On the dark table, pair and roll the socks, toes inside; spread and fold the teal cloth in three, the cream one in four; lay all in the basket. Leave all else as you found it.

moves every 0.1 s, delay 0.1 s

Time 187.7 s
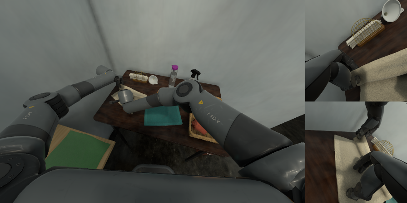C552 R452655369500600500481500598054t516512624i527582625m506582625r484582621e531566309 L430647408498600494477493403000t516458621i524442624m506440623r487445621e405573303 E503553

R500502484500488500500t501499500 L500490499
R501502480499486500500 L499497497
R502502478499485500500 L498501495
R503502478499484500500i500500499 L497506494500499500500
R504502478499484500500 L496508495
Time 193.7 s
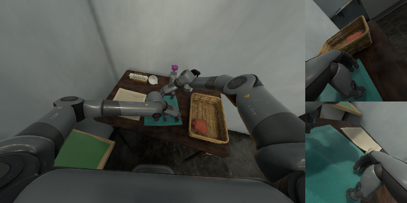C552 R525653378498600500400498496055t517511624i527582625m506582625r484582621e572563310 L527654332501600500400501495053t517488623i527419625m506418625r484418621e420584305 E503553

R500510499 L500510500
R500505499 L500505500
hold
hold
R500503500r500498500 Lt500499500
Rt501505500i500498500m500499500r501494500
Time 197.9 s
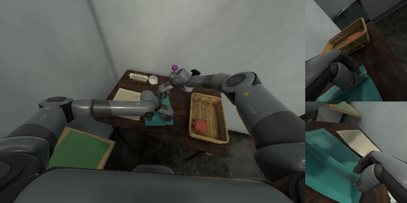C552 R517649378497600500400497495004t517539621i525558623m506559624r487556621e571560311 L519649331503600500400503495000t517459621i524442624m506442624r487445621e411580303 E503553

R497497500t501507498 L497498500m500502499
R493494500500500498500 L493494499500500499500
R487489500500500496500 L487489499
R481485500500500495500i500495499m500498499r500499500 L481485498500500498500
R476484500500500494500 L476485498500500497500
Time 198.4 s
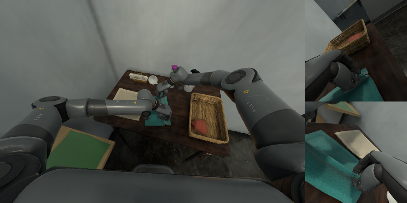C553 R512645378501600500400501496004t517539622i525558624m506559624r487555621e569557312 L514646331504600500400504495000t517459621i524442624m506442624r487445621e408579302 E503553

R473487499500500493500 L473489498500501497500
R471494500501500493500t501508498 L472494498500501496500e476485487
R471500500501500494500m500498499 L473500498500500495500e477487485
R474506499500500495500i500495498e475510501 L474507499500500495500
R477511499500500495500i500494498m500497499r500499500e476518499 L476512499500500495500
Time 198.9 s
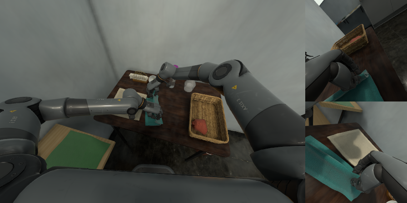C552 R497642377513599500401513496003t517539622i525558624m506558624r487555621e555554314 L499643330514599501401514496000t517458621i524442624m506442624r487445621e393570293 E503553

R480516500501500496500t501508497e477523497 L480516499500500496500
R482518500501500497500e477526495 L483518499499500496500
R485516499501500497500e479526494 L486516500
R488512499 L489512499500500499500
R493507500500500500500t500505499i500496499m500498500r500501500 L492507499t501498500i500504500m500501500r500499500
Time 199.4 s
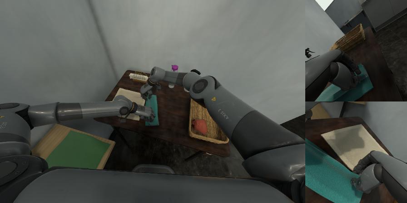C553 R488651377520598501402520496003t517539622i525558624m506558624r487554621e543567311 L490651330520598501402520496000t517458621i524442624m506442624r487445621e389571288 E503553

R495503500500500502500t500498500i500501500m500502500r499506500 L495504499500500501500t500505501i500499500m500498500r500495500
R497501500500500502500t499493501i500504501m500504501r499508500 L497501500500500503500t500510502i500496500m500496500r499493500
R497500500500500502500 L498500500500500503500
R497500500500500503500t499490501i501506500m500506500r499507500 L498499500500500503500t500509502i501493501m500494501r499493500
R497500499500500503500t500496501i500503500m500503500r500503500 L497499500t500505501i500496501m500497501r500496500
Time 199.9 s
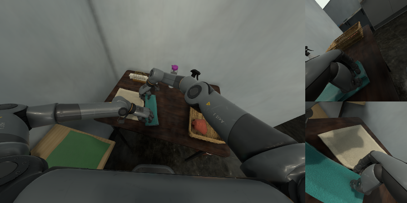C553 R485651377516599501401516496013t517532623i525562625m506561625r486561621e541570310 L487652330516599501401516495012t517467623i525439624m506438624r486439621e388571288 E503553

R497500499500500502500t500494500i501506500m500506500r499506500 L497500500500500502500t500506500i501494500m500494500r499494500
R497499500500500502500t500498500i500502500m500503500r500503500 L497500500500500503500t500502500i500498500m500498500r500498500
R497498500500500503500t500494500i501506500m500506500r499506500 L497498500500500503500t500506500i501494500m500494500r499494500
R497497500500500504500t500498500i500502500m500502500r500502500 L497496500500500503500t500502500i500498500m500498500r500498500
R496493500500500504500t500494500i501506500m500505500r500505500 L496493499500500504500t500506500i501494500m500494500r499494500
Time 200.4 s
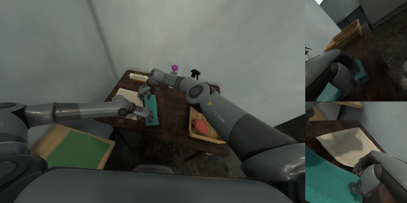C552 R484651377511599501401511496028t516525624i525569625m506569624r485569621e542570310 L486652330511599500401511495027t517475624i526431625m506431625r485431621e388569288 E503553

R495490499500500505500t500498500i500502500m500502500r500502500 L494490500500500505500t500502500i500499500m500499500r500499500
R494487499500501505500t500495500i500505500m500505500r500505500 L491488501500499506500t500505500i500496500m500496500r500496500
R494487497500503505500t500498500i500502500m500502500r500502500 L489487501500497506500t500502500i500498500m500498500r500498500
R495488494500507505500t500497500i500503500m500503500r500503500 L484488503499494504500t500504500i500497500m500496500r500497500
R496490491500511503500i500502500 L480491505499490502500t500502500m500498500
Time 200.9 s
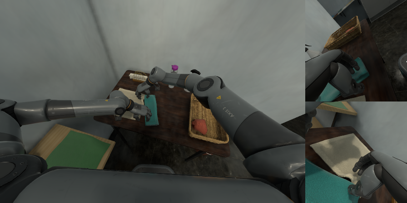C553 R480645375501600501400501501038t516520624i526574625m506574624r485574621e551563313 L479645330501600500400502490037t517480624i526426625m506426625r485426621e385563286 E503553

R497492488500514501500 L475494508500487502500t500502500i500498500r500498500
R497494486500517501500t500499500m500501500r500501500 L472496509500485501500m500499500
R498496485500518501500 L471497510500483500500
R499496485500518500500 L471496510500483500500t500501500
R499495485499518500500 L470497510500483500500
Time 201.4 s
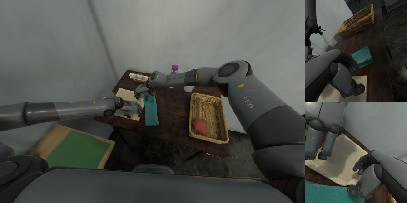C552 R478641368500600501406500533041t516519624i526575625m506576624r485576621e561549314 L464642335500600500408500462041t517482624i526424625m506424625r485424621e378557276 E503553

R498495485499517500500t501499500i500501500m500501500 L470497510500483500500
R498496485500517500500 L471497510500484500500
R498496485500518500500t500499500r500501500 L470497510500484501500t500501500i500499500m500499500r500499500
R498496485500518499500 L471496510500483501500
R498495486500518499500 L470496510500483500500
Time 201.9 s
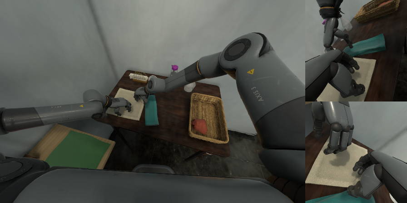C553 R477639361500600500420500560042t517518624i526576625m506576624r485576621e557535314 L449641340500600500422500437042t517483624i526424625m506424625r485424621e375553269 E503553

R498495486500518500500 L470497510500483500500
R498495486500518500500t500499500e469474489 L470497510500483500500t500501500
R499496486500518499500e471477488 L471497510500483500500
R499496487500517499500e475482489 L473497509500484500500
R499498492500510500500e493493496 L483498505500491501500
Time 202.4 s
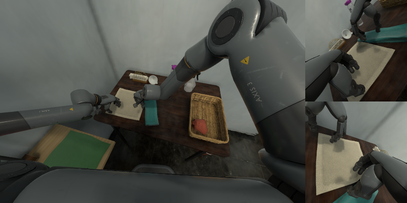C552 R477637353500600500445500584043t517517624i526576625m506577624r485577621e540519309 L433638345501600500447500415044t517483624i526424625m506423625r485423621e373549262 E503553

R500500497500503500500e511505504
R500500500e523511508
Re527515509 L502499501500500500500
Re528519509
Re529523508
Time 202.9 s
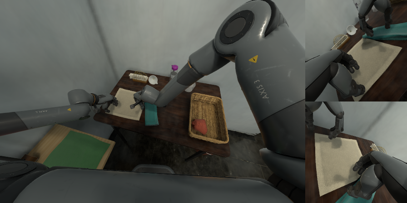C553 R476636351500600500450500587043t517517624i526576625m506577624r485577621e545521310 L430638346500600500451500413044t517484624i526424625m506423625r485423621e372548260 E503553

Re530526507
R500500500e530529505
R500500500i500501500e529532503
R499499496501505500500m500501500r500501500e518526502 L492499502500496500500i500499500r500499500
R499496490501512500500e504513501 L481498506500489500500
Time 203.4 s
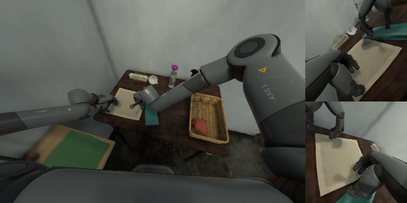C553 R476636351500600500453500588044t517517624i526577625m506577624r485577621e563538314 L429638346500600500453500412044t517484624i526423625m506423625r485423621e372548260 E503553

R497496486500516500500e495504501 L476498507500487500500
R497496485500517500500t500499500 L479498507500488500500
R498496488500515500500 L487498505500492500500
R499497491500512500500 L495499502
R500499494500508499500
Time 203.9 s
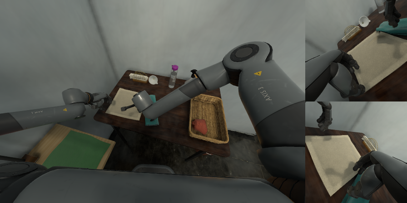C552 R476634345500600500478500598045t517516624i526577625m506577624r485577621e561540314 L420637349500600500469500405044t517484624i526423625m506423625r485422621e372546258 E503553

R499499497
R499499499500501500500
R500500500
Lm500499500
R498502500501501500500 L501502500501500500500
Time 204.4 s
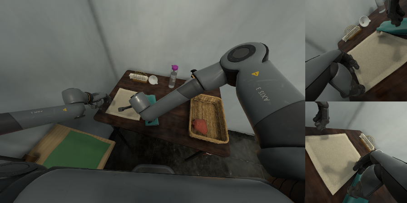C552 R475634343500600500483500599045t517516624i526577625m506577624r485577621e559540314 L420637349500600500469500405044t517484624i526423625m506423625r485422621e372546258 E503553

R494506498502502500500 L500505500502500500500
R488512496503505500500t500499500i500501500m500501500r500501500 L499510500503500499500t500501500i500499500r500499500
R481519494505508501500e472520501 L499515501505500498500
R478523494506509501500e466523499 L499519501505501498500m500499500
R479525494505509500500 L498521501505501498500
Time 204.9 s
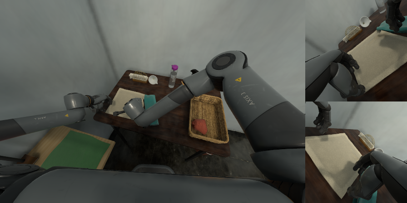C552 R469640342500600506493494600046t516516624i526578625m506578624r485578621e551546315 L420642350502600505469506405046t517484624i526422625m506422625r485422621e372550257 E503553

R484523495504507500500 L499520501504500498500e501523496
R491521496503504500500 L500519500502500499500e501519496
R496518498 L500516500e502517498
R499516500 L500515500501500500500e502514499
R500513500 L500513500
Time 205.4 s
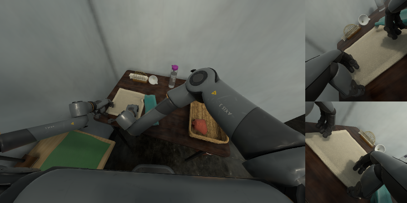C552 R463652340501599511502489599046t516515624i526578625m506578624r485578621e539558313 L420653350504599510468511406046t517484624i526422625m506421625r485422621e372562255 E503553

R500510500 L500511500m500501500
R500507500 L500507500
Rt501501500 Lt500499500r500501500
Rt501502500i500499500r500498500 L500503501t501498500i500501500r500502500
R501504502501500500500t501506500i500497500m500498500r500495500 L500503502501500500500t501494500i500504500m500502500r500505500
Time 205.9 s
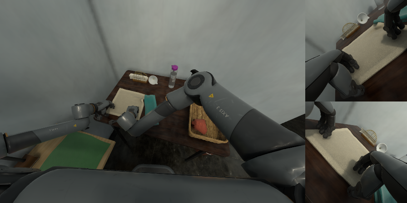C552 R462655341500599511502489599046t516516623i526578625m506578624r485578621e538561312 L419656351504599510467511406045t516484623i526422625m506422625r485422621e373566256 E503553

R501504503502500500500t501510499i500494499m500497499 L501503503t501490499i500506499m500503499
R501505504t501514498i499493499m500496499r500496500 L501503504502499499500t502486498i499507499m500504499r500505500
R501505505502500499500t501511499m500497500r500497500 L501503504m500504499r500504500
R501504504503500499500t501509499i500496500m500497500r500496500 L500502503502500499500t501492499i500505500m500504500r500504500
R501503504i500497500m500497500r500496500 L500501504t500496500i500503500m500503500r500504500
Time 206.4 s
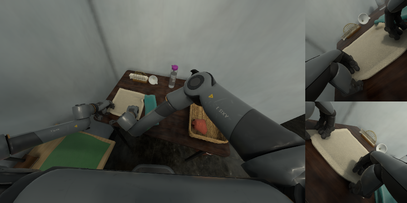C552 R463656342500599513501487599028t517527622i526570624m506574624r485571621e538561312 L420657352505599513468514406025t518471622i526431624m506428624r485429621e373569255 E503553

R501503504502500500500t501507499i500496500m500496500r500496500 L501501503501500499500t500495500i500504500m500504500r500504500
R501503504502500500500t500504500m500496500r500496500 L501501503502500499500t500497500m500504500r500504500
R501503504502500500500t501505499i500496499m500496499 L501501503t500495499i500504499m500504500r500504500
R501502504502501499500t500505499i500496499m500496499r500497500 L501501503501500500500t500497500i500503500m500503500r500504500
R501502504502501499500m500497500r500497500 L501501503501500500500t500495499i500504500m500503500
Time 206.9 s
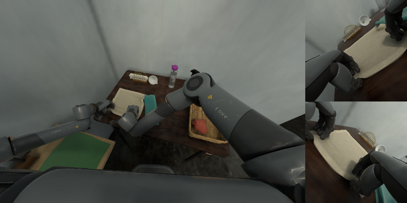C552 R463656343500599516501484599016t518534621i525565623m506568623r486566621e538562312 L421657353506599515468516407015t518465621i525436623m506433624r486435621e374571254 E503553

R501502503502500500500t500503500i500498500 L500500503502500500500t500496499i500504500m500503500r500502500
R501501503502500500500t500502500i500498500m500498500r500498500 L501500503502500499500t500495499i500504499m500504499r500503500
R501501503502500500500t500502500i500498500m500498500r500498500 L501500502i500503499
R500501503t500502500i500497500m500498500r500498500 L501500503501500500500t500497500i500503500m500503500r500503500
R500501502501500500500t500503500m500498500r500498500 L501500503502500500500
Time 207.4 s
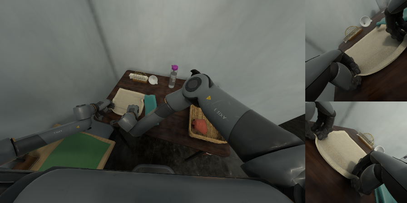C552 R463656345500598520502480598008t518538620i525561623m506565623r486562621e537562311 L421657354506598518468519407004t518460621i525441623m506438623r486439621e374573253 E503553

R500501502i500498500m500498500r500498500 Lt500497499i500503499m500502500r500502500
Rt500503500i500498500m500497500r500498500e504508499 Lt500496499i500504499m500503500r500503500
Ri500497500m500497500r500498500 L500501501
R501500501t500503499r500498500e504505500 L500499501t500496499
R501497502t500504499i500496499m500497499r500497500 L501496502t500495498i500504499m500503499r500501500
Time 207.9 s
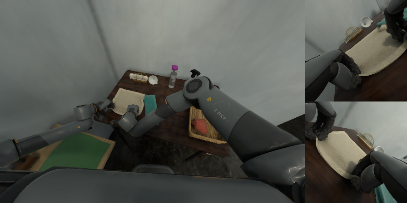C552 R463656345500598520502480598004t518540621i525559624m506562624r486559621e538564311 L421657355507598519468520408002t518460621i525442623m506440624r487443621e375575252 E503553

R501492503i500496499m500497499 L501492503r500501500
R500487505501500500500 L502487505
R500486506t500505499r500499500 L503485505
R500487506i500495499m500498500 L502487504
R500491504r500499500 L501491503
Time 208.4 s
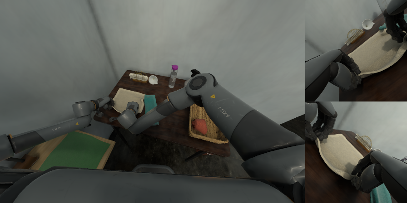C552 R463651348501598521502479598003t518541621i525559624m506560623r487557621e540562312 L422651357506598520468521407001t518460621i525442624m506441624r487444621e374570254 E503553

Rt500505498m500497499r500499500
R500499500t501506498i500494498m500496499r500498500
hold
hold
R500497501499500500500 L501497502
R501494504498499500500t500507498 L502494505499500500500
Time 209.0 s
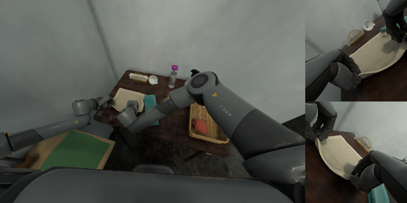C552 R463649348501598521502479598002t518540622i525559624m506559624r487555621e541561312 L422649358506598519468520407001t518460621i525442624m506441624r487444621e374568255 E503553

R502490508498499500500 L503489509497500501500
R504486511497498500500i499493498e508486503 L503484512496500501500
R504482514495498500500e508481504 L503480514496500501500
R505480517494498500500e512482503 L504479516495501502500
R505482519494497501500m500497499r500499500 L504481520494500503500
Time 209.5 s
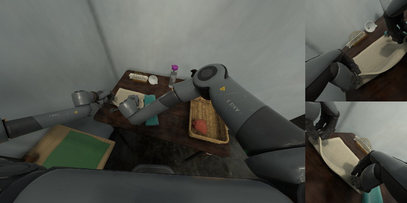C552 R464641354500599514499486599002t518540622i525558624m506559624r487554621e544554314 L423641364505599514468515406001t518460621i525442623m506441624r487444621e374560263 E503553

R505484522494497502500 L506482523494500503500
R506488524493497502500 L507487524493500502500
R505490526493497502500t501508497 L506490526493500502500
R505495526493497502500m500497499e504495500 L507495527493500502500
R506500527493497502500e500498500 L507501528493500502500
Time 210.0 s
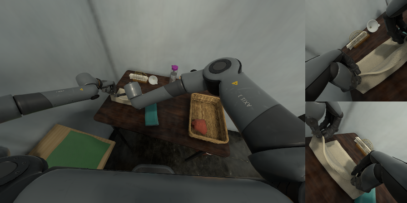C552 R467635366496600501493499600002t518540622i525558624m506558624r487554621e550550315 L426634377501600502468502405001t518460621i524442623m506441624r487444621e378555277 E503553

R506508529493497502500 L507508530494500503500
R506515529494497503500 L508515530494500503500
R506519528494497502500 L508520529494500502500
R505520526495498502500 L507522527495500502500
R504522522496498501500 L506524523496500502500e530514525
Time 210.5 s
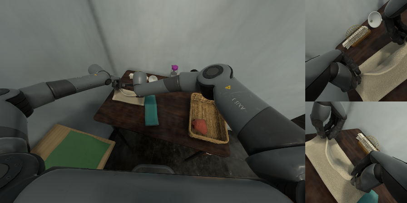C553 R470641381493599488487511599002t518540622i524558624m506558624r487554621e547555314 L430641393497599489468488406001t518460621i524442623m506441623r487444621e391561294 E503553

R504524518496498500500 L505525519497500501500e529513520
R503521514 L503523514498500501500i500504499
R502517511500499500500 L502519510
R501511508t500505499i500495499m500499500r500501500 L501512507r500501500
R502506506t499498500i500500499m500502500r500506500 L501506506502500500500
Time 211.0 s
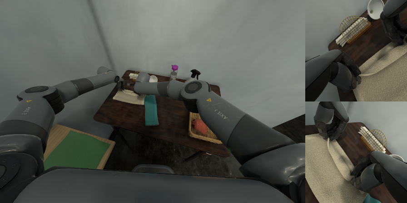C553 R472653389492598482484517597002t518540622i524558624m506558624r487554621e536567309 L432653401495599484468483407001t517460621i524443623m506441623r487444621e406569305 E503553

R502502505502500500500t499493501i500504500m500504500r499508500 L501503505t500497500i500501500m500501500r500499500
R501500504503500500500t499493501i500503500m500503500 L500501504502500499500t500505502i500497501m500497501r499494500
R501499505t499489501i501506500m500505500r499507500 L501499505502500499500t499510502i501493501m500494501r499491500
R501499505502500500500t500495501i500503501m500503501r500503500 L501500504502500499500t499509502i500495501m500496501r499494500
R500500504502500501500t500494500i501506500m500506500r499506500 L501500504502500499500t500511501i501492500m500493500r499492500
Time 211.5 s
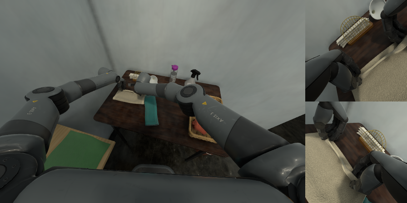C552 R472653392492599486484513598018t517529624i525564624m506564624r486564621e532570307 L432654404496599488468487406014t517468623i525437625m506437625r486437621e409571306 E503553

R501500504503500501500t500498500i500503500m500503500r500503500 L501500504502500500500t500504500i500498500m500498500r500498500
R501500504503500500500t500494500i501506500m500506500r499506500 L502499505503500500500t500507500i501494500m500494500r499494500
R502499505503500500500t500498500i500502500m500502500r500502500 L501499506503499499500t500502500i500499500m500499500r500498500
R502499507504500501500t500494500i501506500m500506500r499506500 L501499507504499498500t500506500i501494500m500494500r499493500
R502498509505500501500t500498500i500502500m500502500r500502500 L502498509505500498500t500502500i500498500m500498500r500498500
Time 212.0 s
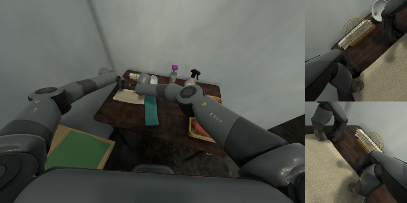C552 R473653395491599491484508598028t517524624i526569625m506569624r485569621e532571307 L433654407497600492468492406027t517475624i525432625m506432625r485431621e410572306 E503553

R502494509505500501500t500495500i500505500m500505500r500505500 L502493509505500498500t500505500i501494500m500494500r500495500
R502489508504500501500t500498500i500502500m500502500r500502500 L502488508505500499500t500502500i500498500m500498500r500499500
R505483506503500500500t500497500i500503500m500503500r500503500e513485509 L501484506503499499500t500504500i500497500m500497500r500497500
R506480501502501500500t500498500e520478511 L500481504501497499500
R513481495 L498483500501494500500
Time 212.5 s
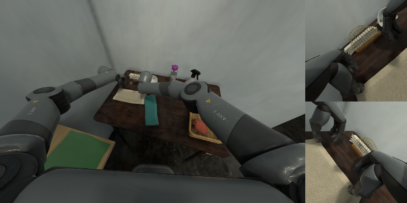C553 R475646399490600499485500599039t516519624i526575625m506575624r485575621e538565311 L434647412500600500470500405038t517481624i526426625m506426625r485426621e408570306 E503553

R520484489500501499500t500498500i500501500m500501500r500501500 L498488496500490501500m500499500
R527486484500502499500 L495493493499486501500
R531489479499502499500i500501500m500501500r500501500 L494495492500484500500
R533490478499502499500i500501500e542479500 L494497491500482500500
R533490477500502499500t500499500i500501500m500501500r500501500e540480497 L494497491500481500500i500499500
